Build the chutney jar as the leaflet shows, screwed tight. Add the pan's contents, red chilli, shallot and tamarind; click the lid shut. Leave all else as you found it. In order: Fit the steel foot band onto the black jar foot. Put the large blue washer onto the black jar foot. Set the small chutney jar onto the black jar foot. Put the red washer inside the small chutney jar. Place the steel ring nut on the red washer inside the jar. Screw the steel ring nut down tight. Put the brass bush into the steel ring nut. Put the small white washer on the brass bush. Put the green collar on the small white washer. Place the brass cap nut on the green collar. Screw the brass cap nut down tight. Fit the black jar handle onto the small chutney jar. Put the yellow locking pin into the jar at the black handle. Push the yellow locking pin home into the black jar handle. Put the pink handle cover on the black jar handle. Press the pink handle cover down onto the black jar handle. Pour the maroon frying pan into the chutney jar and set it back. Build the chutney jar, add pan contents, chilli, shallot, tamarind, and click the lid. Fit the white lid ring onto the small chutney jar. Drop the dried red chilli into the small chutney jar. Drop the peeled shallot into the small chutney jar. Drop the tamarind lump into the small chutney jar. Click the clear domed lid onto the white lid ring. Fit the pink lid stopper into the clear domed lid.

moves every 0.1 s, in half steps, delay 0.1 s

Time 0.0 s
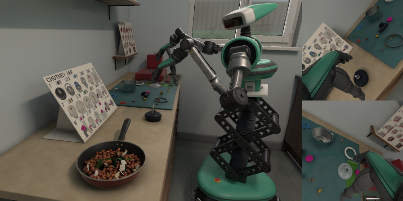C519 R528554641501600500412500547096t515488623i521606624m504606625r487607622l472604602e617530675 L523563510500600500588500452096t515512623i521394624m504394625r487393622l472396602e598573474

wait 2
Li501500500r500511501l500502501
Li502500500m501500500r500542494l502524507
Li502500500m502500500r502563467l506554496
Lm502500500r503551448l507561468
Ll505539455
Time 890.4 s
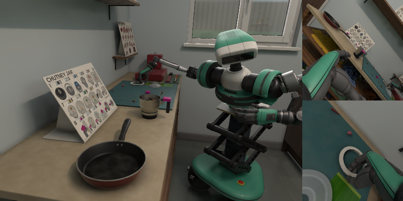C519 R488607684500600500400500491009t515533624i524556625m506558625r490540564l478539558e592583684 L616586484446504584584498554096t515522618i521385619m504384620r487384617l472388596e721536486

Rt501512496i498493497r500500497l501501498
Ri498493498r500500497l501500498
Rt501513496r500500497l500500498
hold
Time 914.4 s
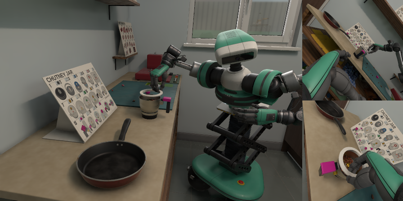C519 R513576519500600500418500442009t516532624i523555625m507557625r490543556l478542551e534549616 L616586484446504584584498554096t515522618i521385619m504384620r487384617l472388596e721536486

R494506504
R494506504t501514496
R494506504502500500500e496508500
R496506502e498510498
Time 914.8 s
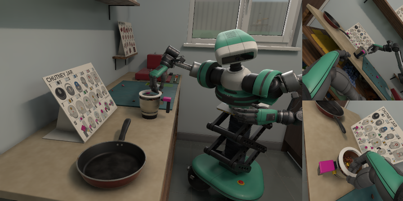C519 R511578520501600501418502442009t515532624i523555625m507557625r490543556l478542551e533549617 L616586484446504584584498554096t515522618i521385619m504384620r487384617l472388596e721536486

R498508500
R500506500
R500508502
hold
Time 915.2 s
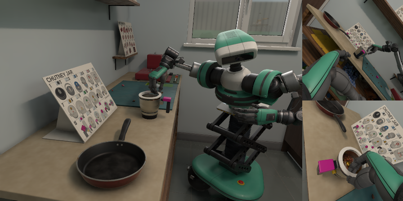C519 R511580520501600502418502442009t515532624i523555625m507557625r490543556l478542551e533551616 L616586484446504584584498554096t515522618i521385619m504384620r487384617l472388596e721536487

R498502498
R498502498498500502500
R498502498
R498504500496500502500
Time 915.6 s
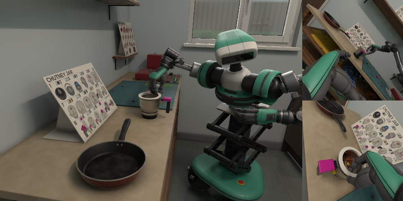C519 R511580520500600501418501442009t515532624i523555625m507557625r490543556l478542551e533551617 L616586484446504584584498554096t515522618i521385619m504384620r487384617l472388596e721536487

R500506500494500504500
R502506502495500506500e501492512
R502506500496500504500
R502504502496500504500
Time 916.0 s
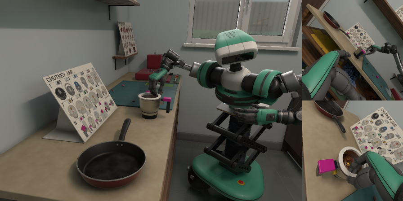C519 R510582519497600498418497442009t515532624i522555625m507557625r490543556l478542551e533551619 L616586484446504584584498554096t515522618i521385619m504384620r487384617l472388596e721536486

R502506502
R502502502498500502500
R502502502
Ri499492497m499495498
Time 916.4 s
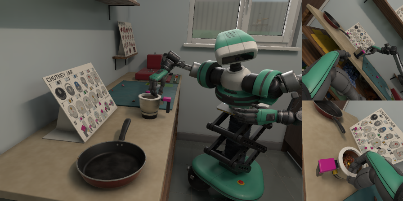C519 R511583520495600496419494442009t515532624i522555625m507557625r490543556l478542551e533551620 L616586484446504584584498554096t515522618i521385619m504384620r487384617l472388596e721536486

R500502500
R500502500498500502500
hold
hold
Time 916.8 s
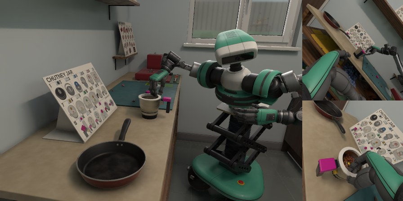C519 R511583520494600496419493442009t515532624i523555625m506557625r490543556l478542551e533551620 L616586484446504584584498554096t515522618i521385619m504384620r487384617l472388596e721536486

hold
hold
hold
hold
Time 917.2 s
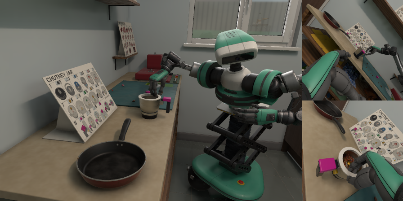C519 R511583520494600496419493442009t515532624i523555625m506557625r490543556l478542551e533551621 L616586484446504584584498554096t515522618i521385619m504384620r487384617l472388596e721536486

hold
hold
hold
hold
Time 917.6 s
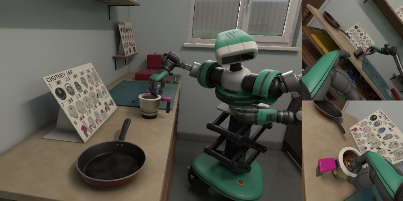C519 R511583520494600496419493442009t515532624i523555625m506557625r490543556l478542551e533551621 L616586484446504584584498554096t515522618i521385619m504384620r487384617l472388596e721536486

hold
hold
hold
hold
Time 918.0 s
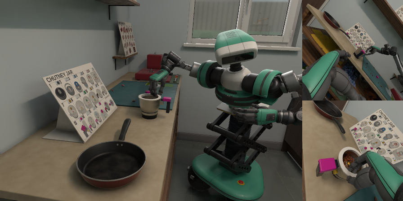C519 R511583520494600496419493442009t515532624i523555625m506557625r490543556l478542551e533551621 L616586484446504584584498554096t515522618i521385619m504384620r487384617l472388596e721536486

hold
hold
hold
hold
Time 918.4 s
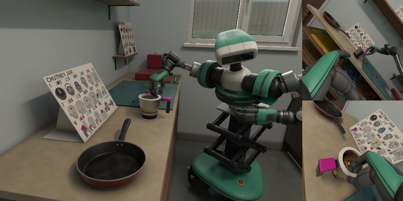C519 R511583520494600496419493442009t515532624i523555625m506557625r490543556l478542551e533551621 L616586484446504584584498554096t515522618i521385619m504384620r487384617l472388596e721536486

hold
hold
hold
hold
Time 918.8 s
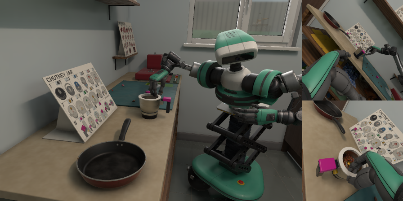C519 R511583520494600496419493442009t515532624i523555625m506557625r490543556l478542551e533551621 L616586484446504584584498554096t515522618i521385619m504384620r487384617l472388596e721536486

hold
hold
hold
hold
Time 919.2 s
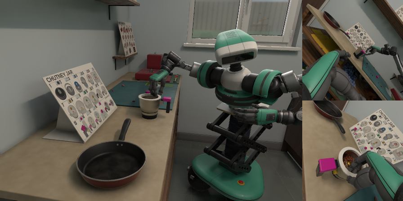C519 R511583520494600496419493442009t515532624i523555625m506557625r490543556l478542551e533551621 L616586484446504584584498554096t515522618i521385619m504384620r487384617l472388596e721536486

hold
hold
hold
hold
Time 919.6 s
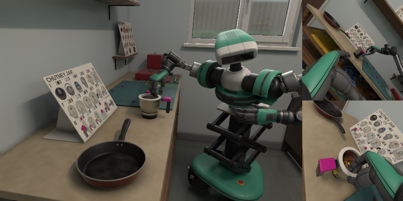C519 R511583520494600496419493442009t515532624i523555625m506557625r490543556l478542551e533551621 L616586484446504584584498554096t515522618i521385619m504384620r487384617l472388596e721536486

hold
hold
hold
hold
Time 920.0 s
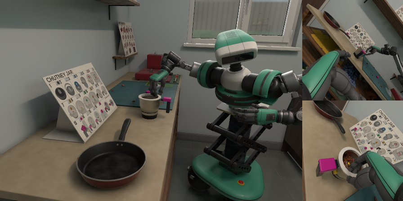C519 R511583520494600496419493442009t515532624i523555625m506557625r490543556l478542551e533551621 L616586484446504584584498554096t515522618i521385619m504384620r487384617l472388596e721536486

hold
hold
hold
hold
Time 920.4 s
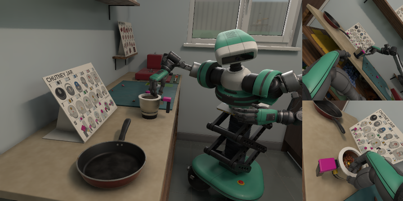C519 R511583520494600496419493442009t515532624i523555625m506557625r490543556l478542551e533551621 L616586484446504584584498554096t515522618i521385619m504384620r487384617l472388596e721536486

hold
hold
hold
hold
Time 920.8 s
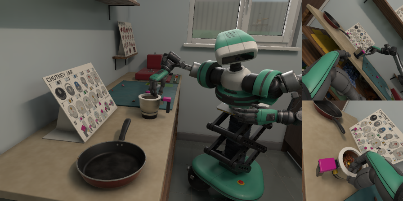C519 R511583520494600496419493442009t515532624i523555625m506557625r490543556l478542551e533551621 L616586484446504584584498554096t515522618i521385619m504384620r487384617l472388596e721536486

hold
hold
hold
hold
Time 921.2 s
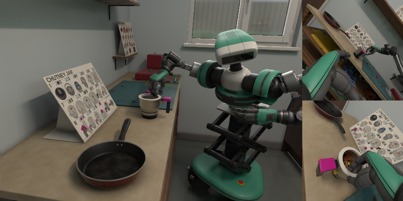C519 R511583520494600496419493442009t515532624i523555625m506557625r490543556l478542551e533551621 L616586484446504584584498554096t515522618i521385619m504384620r487384617l472388596e721536486

hold
hold
hold
hold
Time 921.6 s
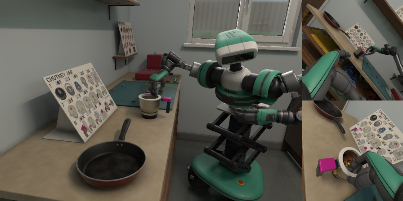C519 R511583520494600496419493442009t515532624i523555625m506557625r490543556l478542551e533551621 L616586484446504584584498554096t515522618i521385619m504384620r487384617l472388596e721536486

hold
hold
hold
hold
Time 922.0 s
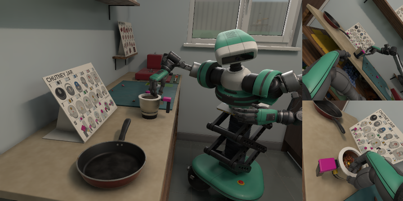C519 R511583520494600496419493442009t515532624i523555625m506557625r490543556l478542551e533551621 L616586484446504584584498554096t515522618i521385619m504384620r487384617l472388596e721536486

hold
hold
hold
hold
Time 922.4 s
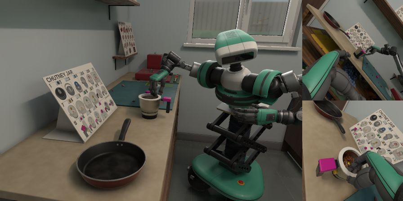C519 R511583520494600496419493442009t515532624i523555625m506557625r490543556l478542551e533551621 L616586484446504584584498554096t515522618i521385619m504384620r487384617l472388596e721536486

hold
hold
hold
hold
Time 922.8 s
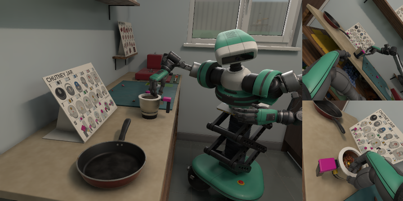C519 R511583520494600496419493442009t515532624i523555625m506557625r490543556l478542551e533551621 L616586484446504584584498554096t515522618i521385619m504384620r487384617l472388596e721536486

hold
hold
hold
hold
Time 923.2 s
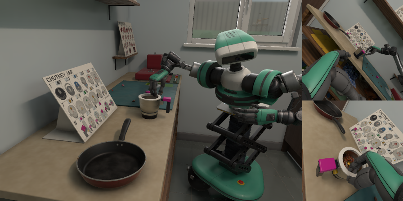C519 R511583520494600496419493442009t515532624i523555625m506557625r490543556l478542551e533551621 L616586484446504584584498554096t515522618i521385619m504384620r487384617l472388596e721536486

hold
hold
hold
hold
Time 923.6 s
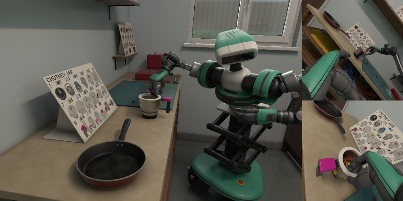C519 R511583520494600496419493442009t515532624i523555625m506557625r490543556l478542551e533551621 L616586484446504584584498554096t515522618i521385619m504384620r487384617l472388596e721536486

hold
hold
hold
hold
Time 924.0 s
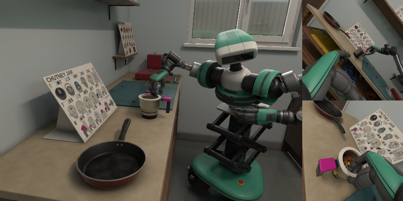C519 R511583520494600496419493442009t515532624i523555625m506557625r490543556l478542551e533551621 L616586484446504584584498554096t515522618i521385619m504384620r487384617l472388596e721536486

hold
hold
hold
hold
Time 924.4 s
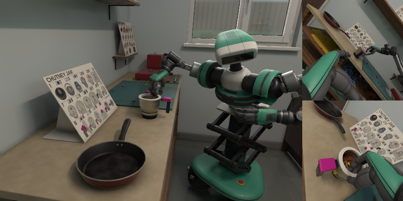C519 R511583520494600496419493442009t515532624i523555625m506557625r490543556l478542551e533551621 L616586484446504584584498554096t515522618i521385619m504384620r487384617l472388596e721536486

hold
Rm500494497
hold
hold
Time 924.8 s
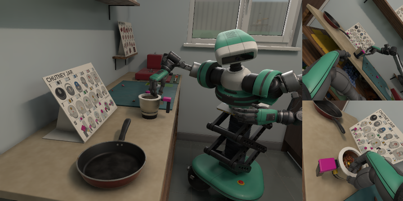C519 R511583520494600496419493442009t515532624i523555625m506557625r490543556l478542551e533551621 L616586484446504584584498554096t515522618i521385619m504384620r487384617l472388596e721536486

hold
hold
hold
hold
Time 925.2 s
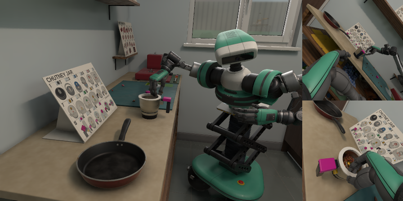C519 R511583520494600496419493442008t515532624i523555625m506557625r490543556l478542551e533551621 L616586484446504584584498554096t515522618i521385619m504384620r487384617l472388596e721536486

hold
hold
hold
hold
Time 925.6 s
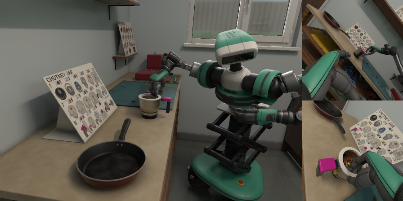C519 R511583520494600496419493442008t515532624i523555625m506557625r490543556l478542551e533551621 L616586484446504584584498554096t515522618i521385619m504384620r487384617l472388596e721536486

hold
hold
hold
hold
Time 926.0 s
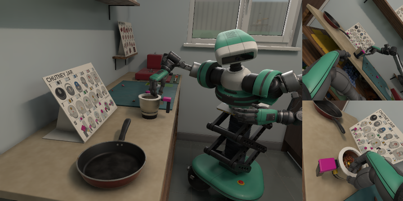C519 R511583520494600496419493442008t515532624i523555625m506557625r490543556l478542551e533551621 L616586484446504584584498554096t515522618i521385619m504384620r487384617l472388596e721536486

hold
hold
hold
hold
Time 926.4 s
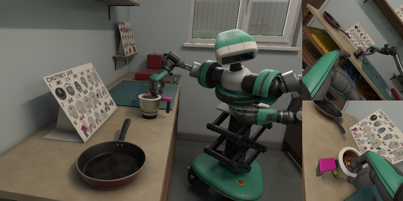C519 R511583520494600496419493442008t515532624i523555625m506557625r490543556l478542551e533551621 L616586484446504584584498554096t515522618i521385619m504384620r487384617l472388596e721536486

hold
hold
hold
hold
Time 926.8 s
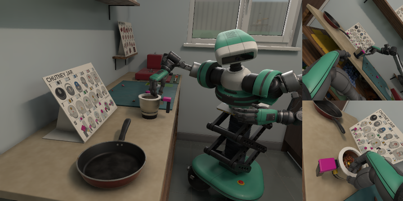C519 R511583520494600496419493442008t515532624i523555625m506557625r490543556l478542551e533551621 L616586484446504584584498554096t515522618i521385619m504384620r487384617l472388596e721536486

hold
Rt502508498i500495498m500497498
Rt500501500i500499500m500499500
Rt500499500i500501500m500501500
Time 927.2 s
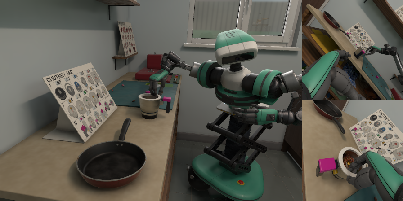C519 R511583520494600496419493442009t515532624i524555625m506558625r490543556l478542551e533551621 L616586484446504584584498554096t515522618i521385619m504384620r487384617l472388596e721536486

Rt500498500i499502500m500501500
Rt500498500i499502500m500502500
Rt500498500i500503500m500503500
Rt500496500i500504500m500504500
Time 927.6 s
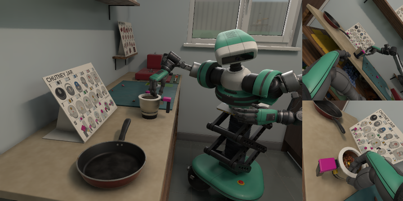C519 R511583520494600496419493442014t515530625i523558625m506560625r490543556l478542551e533551621 L616586484446504584584498554096t515522618i521385619m504384620r487384617l472388596e721536486

Rt500499500i500506500m500504500r500499502l500499503
Ri500505500r500498506
Ri501503500r500499504l501498506
Rt500501500m500501500r500499503
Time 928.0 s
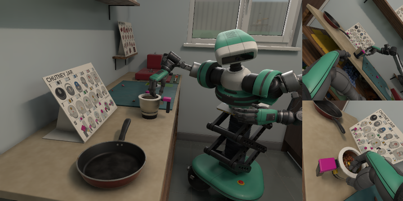C519 R511583520494600496419493442020t515528625i523564625m506564625r490541560l478540554e533551621 L616586484446504584584498554096t515522618i521385619m504384620r487384617l472388596e721536486

Rr500498504l500500503
Rl500500502
Rr500499503l500500502
R500494500r500500502
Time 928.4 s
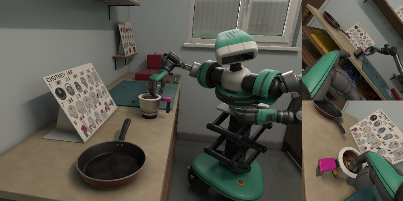C519 R511583520494600496419493442020t515529625i524564625m507565625r490539564l478540558e533551621 L616586484446504584584498554096t515522618i521385619m504384620r487384617l472388596e721536486

R500484500
R500472500r500501501
R500466500
R502470502
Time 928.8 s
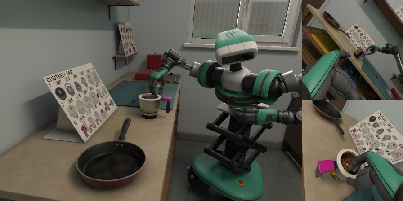C519 R510579520494600495419493442020t515529625i524564625m507565625r490540566l478539559e534550620 L616586484446504584584498554096t515522618i521385619m504384620r487384617l472388596e721536486

hold
R500496500
hold
hold
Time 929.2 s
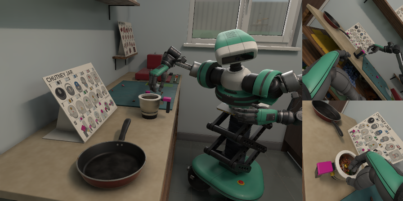C519 R511576520494600496419493442020t515529625i524564625m507565625r490540566l478539559e534548620 L616586484446504584584498554096t515522618i521385619m504384620r487384617l472388596e721536486

hold
Ri500502501
Rt500492501i499511502m499494496
Rt500478502i498526502m499482478
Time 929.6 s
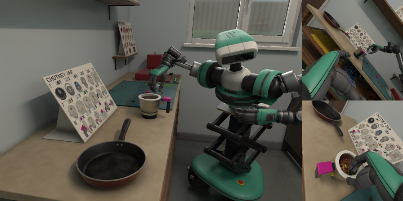C519 R511577520494600496419493442021t515529625i524566626m506564625r490540566l478539559e534548620 L616586484446504584584498554096t515522618i521385619m504384620r487384617l472388596e721536486

Rt500467500i495532500m499481463
Rt500468497i495529497m502488461
Rt501479496i494516496m501498474
Ri496507497m500500487
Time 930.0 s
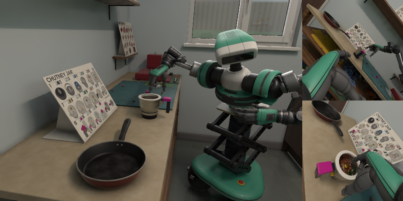C519 R511577520494600496419493442063t515494625i519601626m506544584r490540566l478539559e534548620 L616586484446504584584498554096t515522618i521385619m504384620r487384617l472388596e721536486

Rt500496499m500499494
Rm500499497
hold
hold
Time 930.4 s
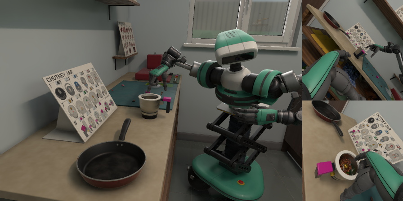C519 R511577520494600496419493442072t515487623i516605623m506544575r490540566l478539559e534548620 L616586484446504584584498554096t515522618i521385619m504384620r487384617l472388596e721536486

R489502515502502500500t500503501i499491502
R478506530t500508502i499485502
R475508536502502500500t500511501i500483495
R475510538502504500500t500512500i500487491
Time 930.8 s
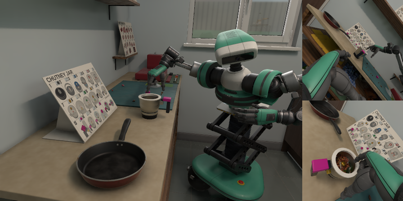C519 R508577524494600497418493443061t515493624i515593625m506544575r490540566l478539559e534549622 L616586484446504584584498554096t515522618i521385619m504384620r487384617l472388596e721536486

R466512547504504500500t500509498i501489484
R455516562504506502500t500509493i501489487
R440520581506508502500t500512486i501490492e509522555
R431524594506508502500t500511485i501490498e511530559
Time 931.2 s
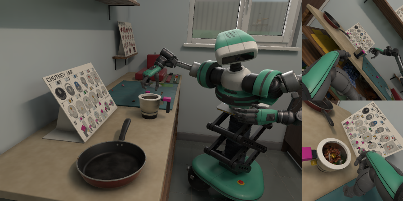C519 R500581535494600499416494446038t515507621i516576608m506544575r490540566l478539559e535551630 L616586484446504584584498554096t515522618i521385619m504384620r487384617l472388596e721536486

R428526598506508502500t501511489i501495500e515528559
R430528598508508501500t502510494i501495500e516524553
R430524596508508501500t502510498i501495500e518522547
R430524598506510502500i500499500e518522543
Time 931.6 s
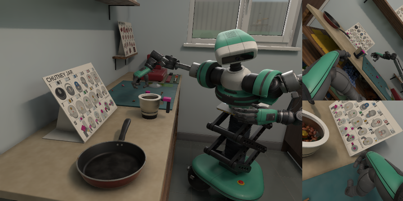C519 R484586556493600505413496451020t517521607i517568608m506544575r490540566l478539559e538557643 L616586484446504584584498554096t515522618i521385619m504384620r487384617l472388596e721536486

R428526598506510502500t499499499i500498499m500500499
R428526598506508502500t500498500i500499500
R428524598508508501500t500501500i500498500
R428524596508510501500
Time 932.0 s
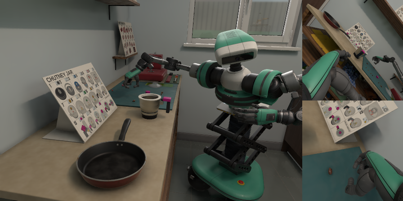C519 R469592577493599510410498457016t517523606i518566608m506544574r490540566l478539559e542561651 L616586484446504584584498554096t515522618i521385619m504384620r487384617l472388596e721536486

R428526596506510503500t500505500m500500501
R428526598506508503500t500501499i500498499
R428526598506508502500t500504498i501495498m500500498r500500498l501500498
R428524596506510502500t500499500i500499500m500501500r500500501l501500500
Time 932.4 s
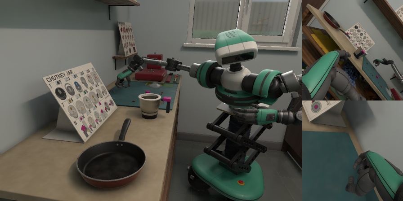C519 R453598599493599516407500462012t517527606i518565607m506543574r490540566l478539559e543563654 L616586484446504584584498554096t515522618i521385619m504384620r487384617l472388596e721536486

R428524596508510503500t500503500i500498500m500500499r500500499l500500499
R431524592506508503500t500500501i499503501m500500502r500500501l500500501
R448520572506506503500m500500501
R464512549504504504500
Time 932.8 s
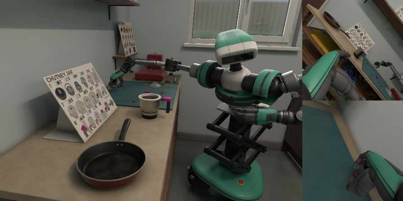C519 R439603619494598521405501469009t517529606i518564607m506543574r490540565l479539559e542563651 L616586484446504584584498554096t515522618i521385619m504384620r487384617l472388596e721536486

R475506534502504502500
R476506530502504502500
R478508528
R480508526502502502500
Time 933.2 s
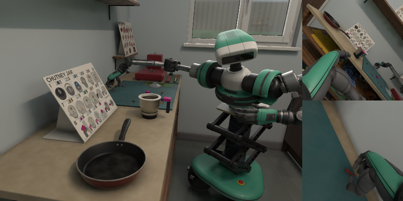C519 R433605627493597523404500471010t517529606i517565608m506544574r490540566l479539559e540562648 L616586484446504584584498554096t515522618i521385619m504384620r487384617l472388596e721536486

R487502515
hold
R500498500
hold
